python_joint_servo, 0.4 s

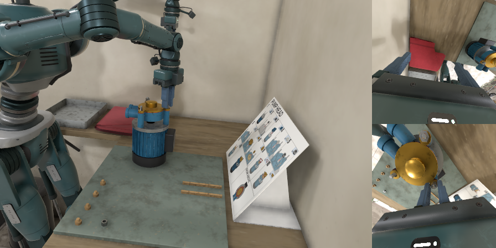R joints 108 2 -111 74 -67 77 95, 484 38 240, 0 -1 -100, 49 87 -1, 18. L joints -25 129 31 92 125 -89 20, 440 373 396, 0 0 -100, 0 -100 0, 110. Torso joints 468. Base. Camera 602 -899 553, -5 93 -38, 99 8 8
right.servo_j([1.884, 0.035, -1.939, 1.292, -1.163, 1.339, 1.659])
right.gripper.move(0.018)
left.servo_j([-0.441, 2.259, 0.537, 1.600, 2.182, -1.545, 0.356])
left.gripper.move(0.110)
torso.move(0.468)
base.move(0.000, 0.000, 0.000)

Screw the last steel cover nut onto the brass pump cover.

right.servo_j([1.901, 0.041, -1.929, 1.292, -1.152, 1.357, 1.659])
right.gripper.move(0.024)
left.servo_j([-0.440, 2.258, 0.537, 1.602, 2.182, -1.545, 0.356])
